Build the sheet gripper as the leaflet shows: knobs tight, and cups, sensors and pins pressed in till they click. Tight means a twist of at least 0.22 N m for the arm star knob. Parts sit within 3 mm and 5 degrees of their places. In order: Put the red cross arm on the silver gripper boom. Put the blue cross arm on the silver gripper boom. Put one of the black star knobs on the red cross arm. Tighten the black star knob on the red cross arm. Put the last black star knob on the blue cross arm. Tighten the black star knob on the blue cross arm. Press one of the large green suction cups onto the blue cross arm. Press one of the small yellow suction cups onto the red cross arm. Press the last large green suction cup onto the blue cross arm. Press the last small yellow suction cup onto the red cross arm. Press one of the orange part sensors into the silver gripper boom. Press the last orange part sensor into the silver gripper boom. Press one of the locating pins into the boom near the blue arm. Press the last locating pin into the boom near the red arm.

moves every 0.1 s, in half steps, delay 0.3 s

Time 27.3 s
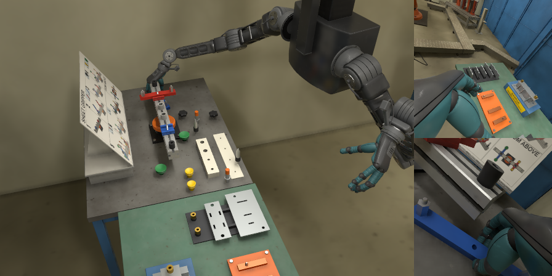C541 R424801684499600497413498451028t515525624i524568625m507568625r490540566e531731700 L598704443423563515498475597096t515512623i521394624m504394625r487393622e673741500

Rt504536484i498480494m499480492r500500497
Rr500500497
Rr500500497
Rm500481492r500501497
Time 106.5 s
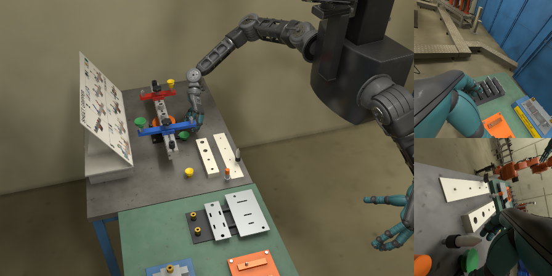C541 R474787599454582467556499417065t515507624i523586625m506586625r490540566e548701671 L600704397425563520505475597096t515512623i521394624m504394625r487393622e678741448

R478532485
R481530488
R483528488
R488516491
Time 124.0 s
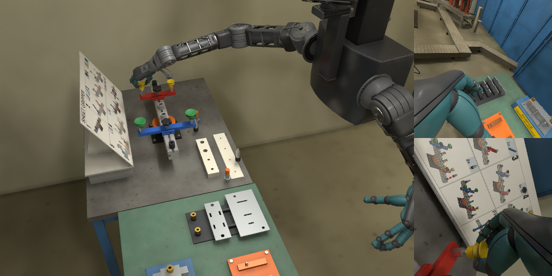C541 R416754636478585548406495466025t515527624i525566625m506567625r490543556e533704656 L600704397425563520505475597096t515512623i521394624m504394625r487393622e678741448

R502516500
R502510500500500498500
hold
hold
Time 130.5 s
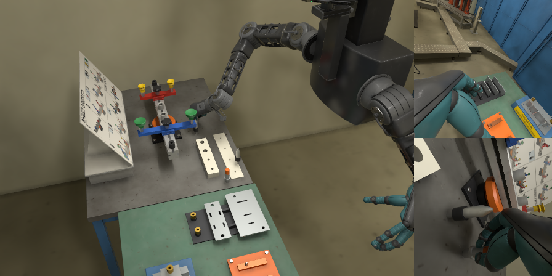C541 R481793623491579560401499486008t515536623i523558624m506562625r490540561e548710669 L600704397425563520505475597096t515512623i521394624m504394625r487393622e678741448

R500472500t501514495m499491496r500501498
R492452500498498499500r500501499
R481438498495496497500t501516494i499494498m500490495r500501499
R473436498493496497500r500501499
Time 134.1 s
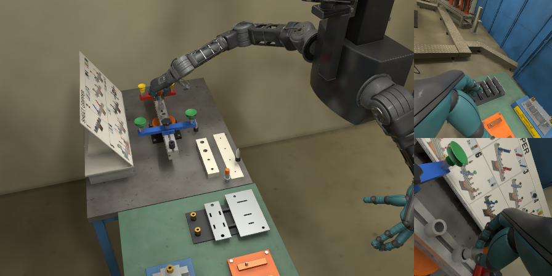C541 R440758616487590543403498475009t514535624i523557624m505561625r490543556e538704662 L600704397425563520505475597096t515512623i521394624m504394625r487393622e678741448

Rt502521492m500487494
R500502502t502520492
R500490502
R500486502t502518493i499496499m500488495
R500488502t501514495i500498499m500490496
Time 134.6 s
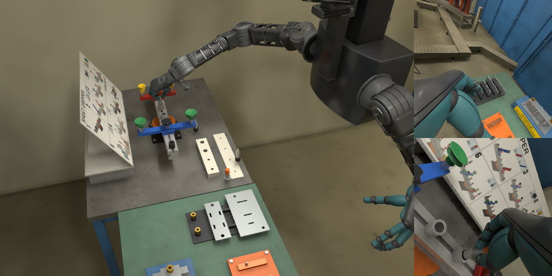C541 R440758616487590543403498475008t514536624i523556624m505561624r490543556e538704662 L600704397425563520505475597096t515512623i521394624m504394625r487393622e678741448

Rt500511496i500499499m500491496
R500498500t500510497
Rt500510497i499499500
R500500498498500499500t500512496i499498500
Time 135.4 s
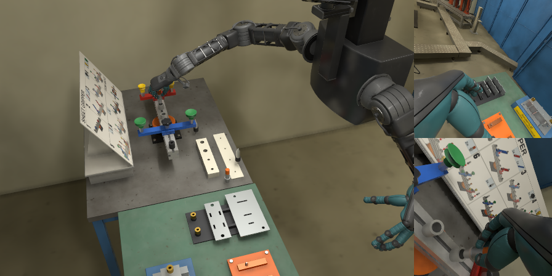C541 R440756616488590542403499475010t514535624i523557625m506561625r490543556e538704662 L600704397425563520505475597096t515512623i521394624m504394625r487393622e678741448

R500514500t500511496i500499499
R500512500
hold
Rt500513496i499498500m500490496
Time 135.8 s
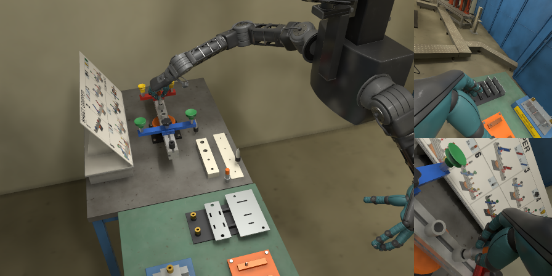C541 R440758616491591541403502475009t514535624i523557625m506562625r490543556e537704661 L600704397425563520505475597096t515512623i521394624m504394625r487393622e678741448

Rt500516494i499496499m500489495
hold
hold
Rt500515495i500497499
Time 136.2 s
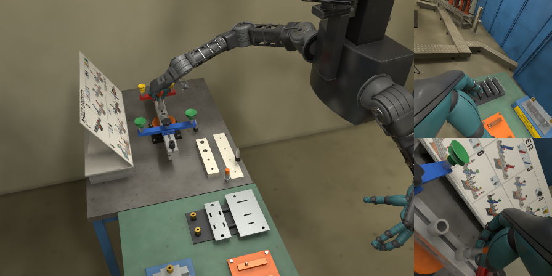C541 R440759616491591541403502475010t514535624i523558625m506562625r490543556e537704661 L600704397425563520505475597096t515512623i521394624m504394625r487393622e678741448

hold
R499498502
hold
Rt500514495i499498499m499490495
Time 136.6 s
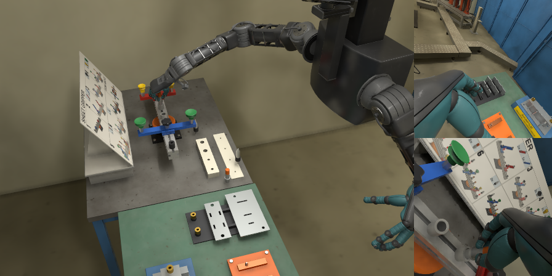C541 R440759616491591541403502475009t514535624i524557625m506562625r490543556e537704661 L600704397425563520505475597096t515512623i521394624m504394625r487393622e678741448

hold
R500502500t500513496i499499500
R500512500t500514495
R502524500t501515495i500497499m500489495
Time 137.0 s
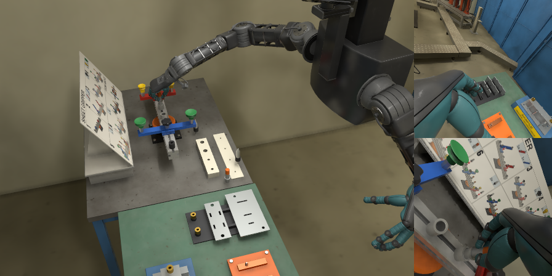C541 R440759616491591541403502475009t514535624i524557624m506562624r490543556e538704661 L600704397425563520505475597096t515512623i521394624m504394625r487393622e678741448

R502526500
R502520500
R502512500t500514495i499498499
Rt500517494i499497499
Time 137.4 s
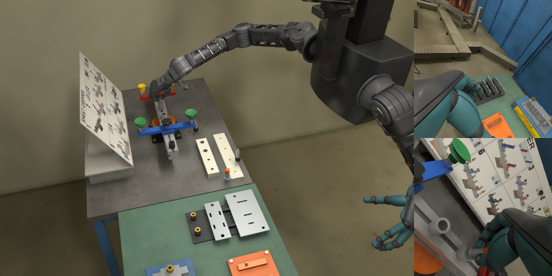C541 R440762616492591541403502476009t514535624i524557625m506561624r490543556e538705661 L600704397425563520505475597096t515512623i521394624m504394625r487393622e678741448

Rt501520492i499496499m500488495
Rt502524490i499494498m499486494
hold
R500502502
R500494502m500486493e496494499
R499494502e496490501
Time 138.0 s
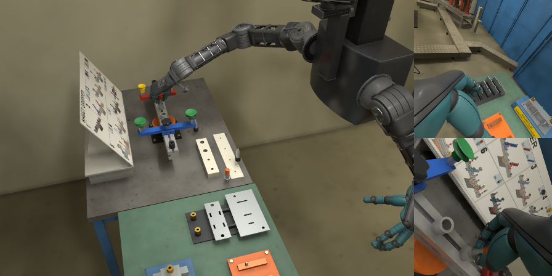C541 R440763616491591541403501475008t514536623i523556624m505561624r490543556e538706661 L600704397425563520505475597096t515512623i521394624m504394625r487393622e678741448

Rt501521491i499495498
Rt501520492i499496499m500486493
Rt501519493
Rt500514495i499497499m500489495
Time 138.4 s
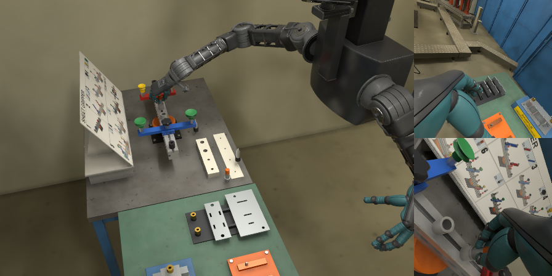C541 R440763616492591541403502475008t514536623i524556624m505562624r490543556e537705661 L600704397425563520505475597096t515512623i521394624m504394625r487393622e678741448

Rt500505499i500499500m500496499
Rt500499500i500501500m500501500
Rt500497500i500503500m500503500
Rt499496499i500505499m500505499
Rt500492500i500510500m500508500r500498504
Rt500492500i500510500m500504500r500497506
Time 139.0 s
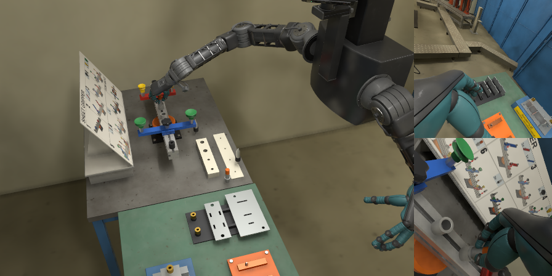C541 R440762616491591541403502475012t515533624i524558625m506563625r490543556e537704661 L600704397425563520505475597096t515512623i521394624m504394625r487393622e678741448

Rt500495501i500506501m500501501r500497507
Rr500499506
hold
Rr500501503
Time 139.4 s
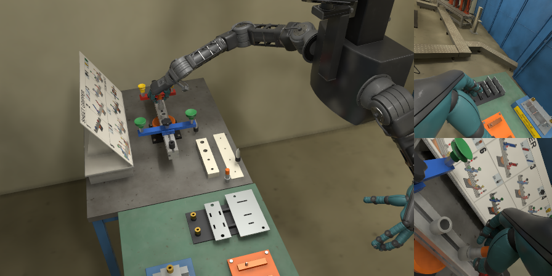C541 R440762616491591541403502476028t515525624i524568625m506569625r490540561e537704661 L600704397425563520505475597096t515512623i521394624m504394625r487393622e678741448

Rm501500500
hold
R501496498t500495500i500505500m500505500
R503478493m500505500
R508460482500498500500
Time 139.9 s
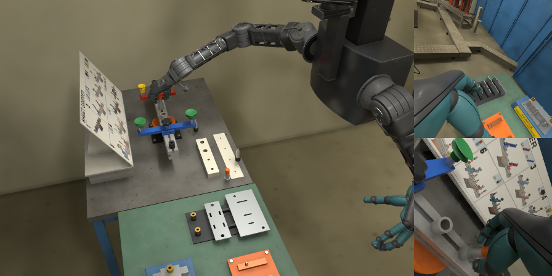C541 R440762616491591541403502475028t515525625i524568625m506568625r490540566e537704661 L600704397425563520505475597096t515512623i521394624m504394625r487393622e678741448

R522454454500494502500
R539460423502492501500
R559470402502488501500
R572474395502486501500
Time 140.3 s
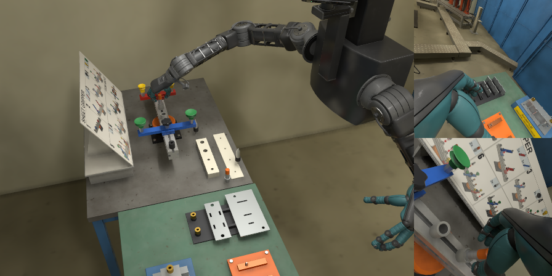C541 R442755612490591541404501474038t514520625i524573625m506573625r490540566e537703661 L600704397425563520505475597096t515512623i521394624m504394625r487393622e678741448

R581476399502484501500
R588476401502482500500e488504484
R592478404502482500500e485504479
R593484406502482501500e481510472
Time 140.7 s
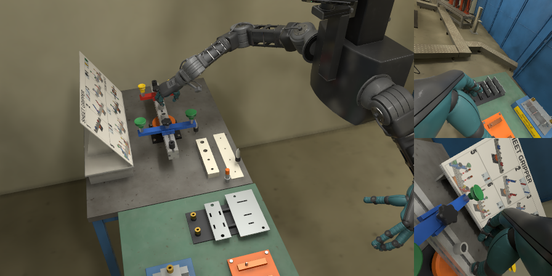C541 R456749591485590541407500464038t514520625i524573625m506573625r490540566e535705658 L600704397425563520505475597096t515512623i521394624m504394625r487393622e678741448

R590506405502482501500
R584526404502480501500
R580544403504480501500
R576554406502482501500
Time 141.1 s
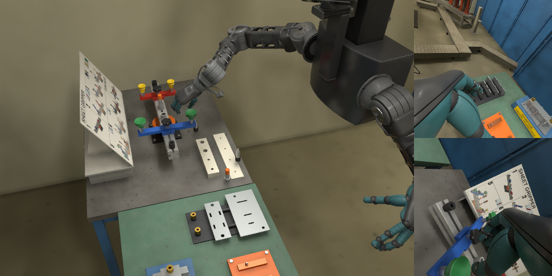C541 R475746572478589540412499452038t514520625i524573625m506573625r490540566e531707653 L600704397425563520505475597096t515512623i521394624m504394625r487393622e678741448

R577560408502482501500e485544436
R578564412502482501500
R578562412502482501500
R578564414502484500500
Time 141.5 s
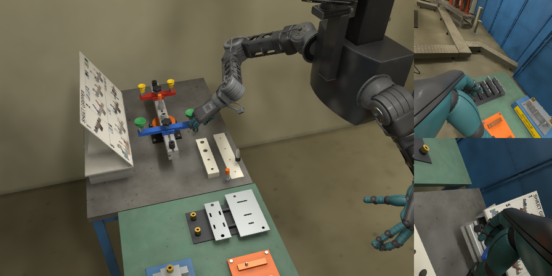C541 R491757552471588538419500441038t514520625i524573625m506573625r490540566e528717640 L600704397425563520505475597096t515512623i521394624m504394625r487393622e678741448

R574564415500488500500e504546421
R570562422500490500500e508542422
R555552438e510534436
R539538458500498500500
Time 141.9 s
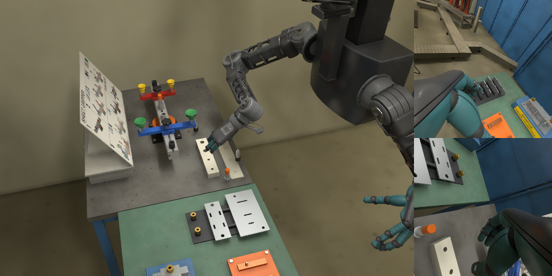C541 R507770534466587536426500432038t514520625i524573625m506573625r490540566e528727624 L600704397425563520505475597096t515512623i521394624m504394625r487393622e678741448

R520520479
hold
hold
hold
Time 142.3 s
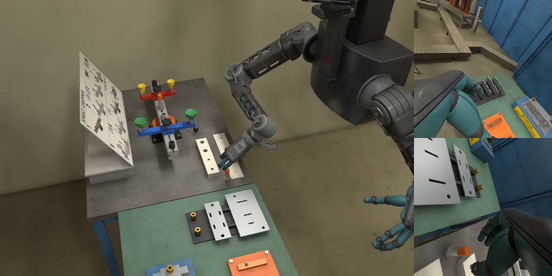C541 R516778524465587535428500431038t514520625i524573625m506573625r490540566e530733614 L600704397425563520505475597096t515512623i521394624m504394625r487393622e678741448

R498520500
R498540500
R500550502
R500548500
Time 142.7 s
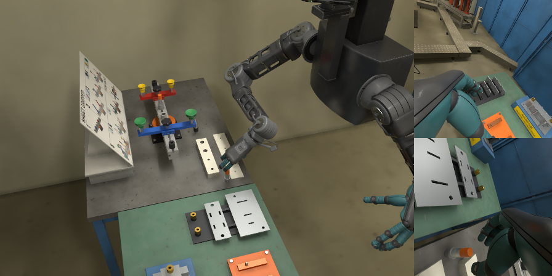C541 R516779524465587535428499430038t514520625i524573625m506573625r490540566e530733614 L600704397425563520505475597096t515512623i521394624m504394625r487393622e678741448

R500544500
R500538500
R500522500
R500508500
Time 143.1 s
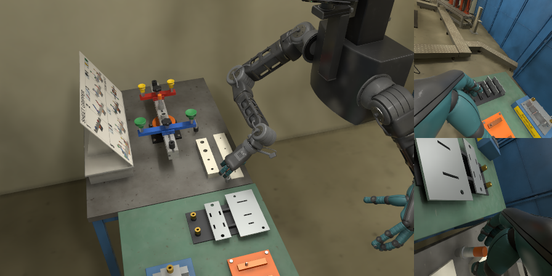C541 R516789524465587535428500431038t514520625i524573625m506573625r490540566e532736614 L600704397425563520505475597096t515512623i521394624m504394625r487393622e678741448

hold
hold
Rt501508500i500495500m500494500
Rt501514500i500489500m500488500
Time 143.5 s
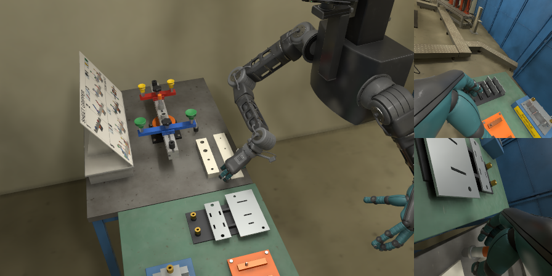C541 R516792524465587535428500430038t514520625i524573625m506573625r490540566e533737614 L600704397425563520505475597096t515512623i521394624m504394625r487393622e678741448

Rt500513500i500489500m500488500
Rt500505500m500495500
Rt500503500i500495500m500496500
Rt501507497i499497499m500496498
Rt502520493i498493497m499490496r500500497
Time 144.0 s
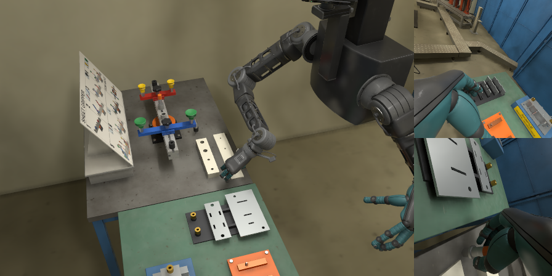C541 R516792524465587535428500430015t515532625i524563625m506562626r490540566e533737614 L600704397425563520505475597096t515512623i521394624m504394625r487393622e678741448

hold
Rt501519493i499492497m499490495r500500497
Rt501519492i499491497m500489495r500500497
Rt501520492i499490497m500488495r500500497
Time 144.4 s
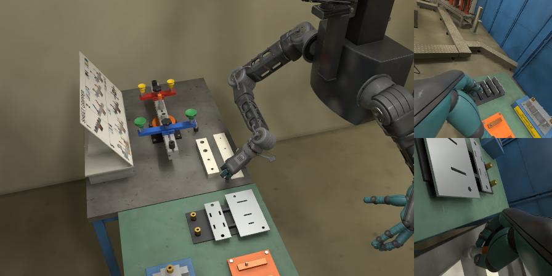C541 R516792524465587535428500430010t516535624i523560624m506561625r490540565e533737614 L600704397425563520505475597096t515512623i521394624m504394625r487393622e678741448

Rt501519493r500500497
Ri498492497r500500497
Rt500518493m499489495
R500496500t500517494i499494498m500490496r500501497
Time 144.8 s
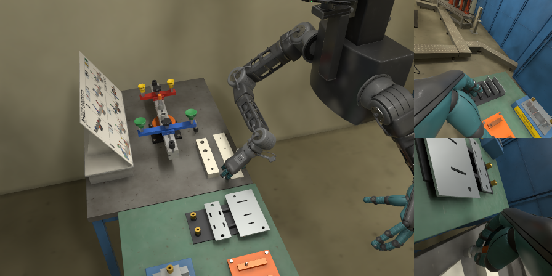C541 R516792524465587535428500430009t516536624i524559624m506561625r490540561e533737614 L600704397425563520505475597096t515512623i521394624m504394625r487393622e678741448

R498482500t500516494e492490500
R497464503t500515495e486484503
R486448511i499494498m499490496r500501499e485478514
R478442522500502500500t500514495i499495498m499491496e485476524
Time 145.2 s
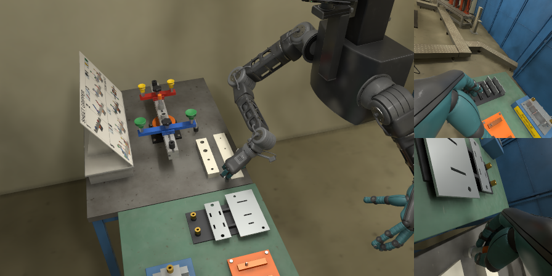C541 R516791524465587535428500430010t515535624i524559624m507561625r490541557e533736615 L600704397425563520505475597096t515512623i521394624m504394625r487393622e678741448

R473450527t500514495r500502499
R476466522500504500500t500513496i499496499
R487482513
hold
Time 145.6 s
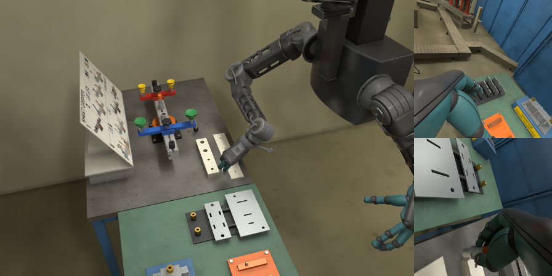C541 R512780528465587535428499431010t515535624i524559624m506561625r490543556e530732619 L600704397425563520505475597096t515512623i521394624m504394625r487393622e678741448

hold
hold
Rt499512496
Rm500492496
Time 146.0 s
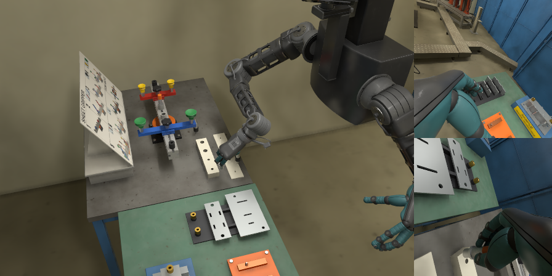C541 R511778530466587536427499432010t515535624i524559625m506561625r490544555e529731620 L600704397425563520505475597096t515512623i521394624m504394625r487393622e678741448

R500502500t499511497i499497499
hold
hold
Rt500511496m499493497
hold
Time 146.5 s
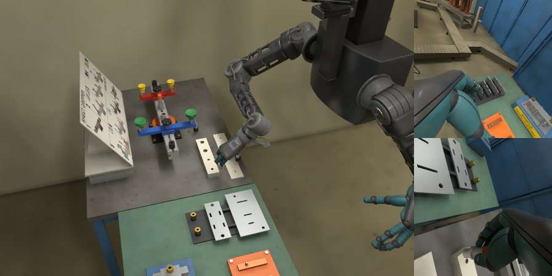C541 R511778530466587536427499432011t515535624i523559625m507561625r490544555e529731620 L600704397425563520505475597096t515512623i521394624m504394625r487393622e678741448

R498498500
R487484513t500512496m500492497
R472468527t500514495i499495498m500491496
R452452548t500515494
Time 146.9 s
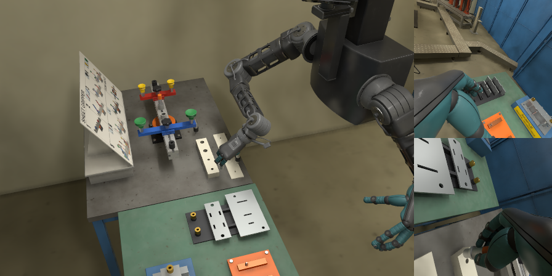C541 R511778530466587536427499432010t515535624i523559625m506561625r490544555e529731620 L600704397425563520505475597096t515512623i521394624m504394625r487393622e678741448

R437442562
R425438573500502498500t500515495e493444576
R418436579500506498500t501516494i499495498m500490495e499442572
R414438580500514498500t501518494i499494498m500489495e503446565
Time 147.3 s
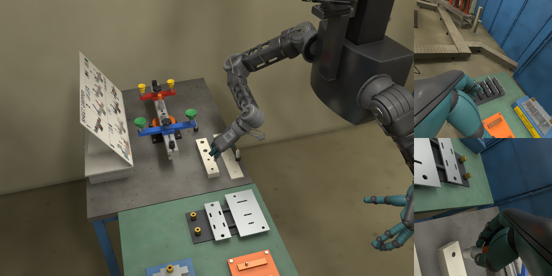C541 R502769538466587536427499432010t515535624i523559624m506561625r490544555e528725630 L600704397425563520505475597096t515512623i521394624m504394625r487393622e678741448

R414440580498520499500t501519493i499493498m499488495
R415442582497524497500t501523491i499492497m499487494
R416442586497526497500t502525489i499490496m499485493
R414450590497528495500t501523491i499492497m500486494
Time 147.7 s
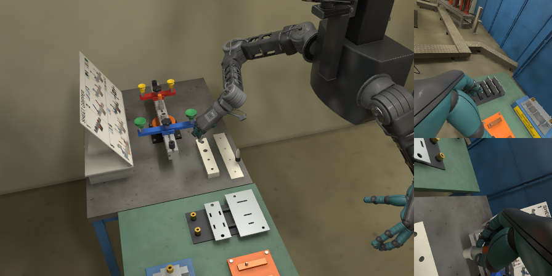C541 R484757555471588538421500439010t515535624i523559624m506561625r490544555e528713643 L600704397425563520505475597096t515512623i521394624m504394625r487393622e678741448

R413462595497528495500i498492497m499486493
R412476597497528497500t502524490m499485493e509472529
R412490597497528497500t502522491i498493498m499486493
R415506594497524497500t501521492
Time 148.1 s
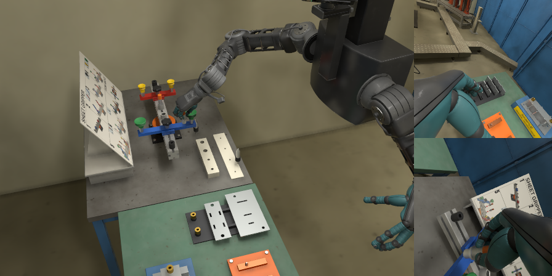C541 R466747573482590540411502455009t515536624i524558624m506561625r490544555e530707651 L600704397425563520505475597096t515512623i521394624m504394625r487393622e678741448

R423522584496520499500t501520493i499494498
R445536562498516499500t501519493m500487494
R468540536500510500500t501517493i499495498m501488494
R487528513500504500500t500516494i499496498m501489495
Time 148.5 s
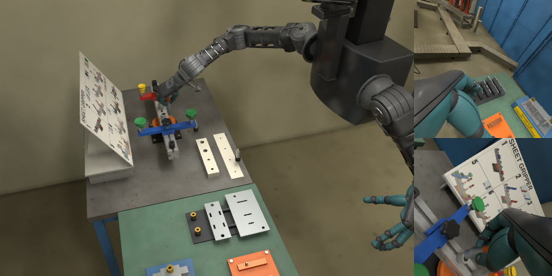C541 R449747592491591540404504471008t515536624i523558624m505561625r490544555e531704654 L600704397425563520505475597096t515512623i521394624m504394625r487393622e678741448

Rt499509497i500499500m501492497
hold
Rt500511496m499491496
R500502500i499498499
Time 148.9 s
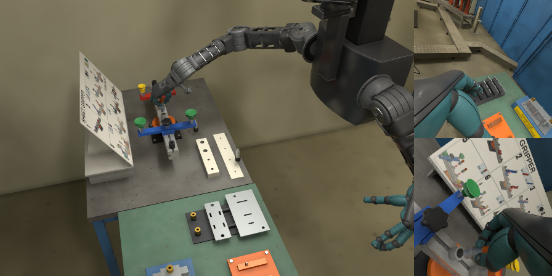C541 R445753597494591540403504476009t515535624i524558624m507561625r490544555e531706654 L600704397425563520505475597096t515512623i521394624m504394625r487393622e678741448

R500512500495500503500t500510497
R500522502491500506500
R500520502493500504500t500513496i499497499m500490496
R500514500t500515495i499496499
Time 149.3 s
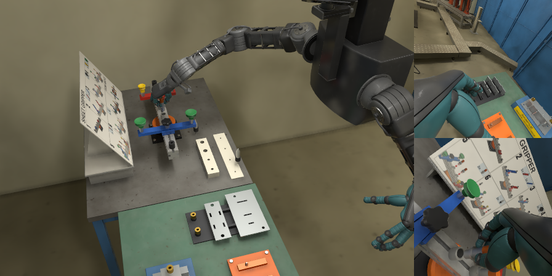C541 R445754597493592539403503476010t515535624i524559624m506561625r490544555e532706654 L600704397425563520505475597096t515512623i521394624m504394625r487393622e678741448

R500512498m500490495
R500514500t500514495
hold
hold
